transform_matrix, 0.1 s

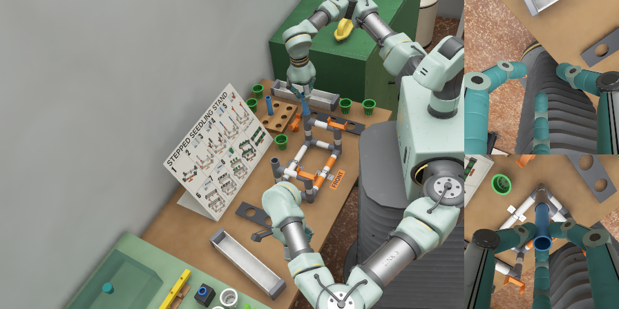R 388 -316 255, -1 0 -100, -98 18 1, 16, tips 0 -15 146, 14 9 146, -14 9 146. L 413 238 200, -2 0 -100, 80 -60 -2, 40, tips 0 28 146, 24 -14 147, -24 -14 147. Base. Camera 287 826 1329, 23 -62 -75, -97 -12 -20
right matrix: -0.179 -0.984 -0.008 0.388 -0.984 0.179 0.000 -0.316 0.002 0.008 -1.000 0.255; gripper: 0.016; thumb: 0.000 -0.015 0.146; index: 0.014 0.009 0.146; middle: -0.014 0.009 0.146
left matrix: 0.602 0.798 -0.022 0.413 0.798 -0.602 -0.004 0.238 -0.017 -0.015 -1.000 0.200; gripper: 0.040; thumb: 0.000 0.028 0.146; index: 0.024 -0.014 0.147; middle: -0.024 -0.014 0.147
base: 0.000 0.000 0.000

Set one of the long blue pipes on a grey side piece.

right matrix: -0.178 -0.984 -0.007 0.387 -0.984 0.178 0.001 -0.316 0.001 0.007 -1.000 0.246; gripper: 0.001; thumb: 0.000 -0.002 0.139; index: -0.001 0.000 0.136; middle: 0.002 -0.002 0.136
left matrix: 0.602 0.798 -0.022 0.413 0.798 -0.602 -0.004 0.238 -0.016 -0.016 -1.000 0.201; thumb: 0.000 0.027 0.146; middle: -0.024 -0.015 0.147
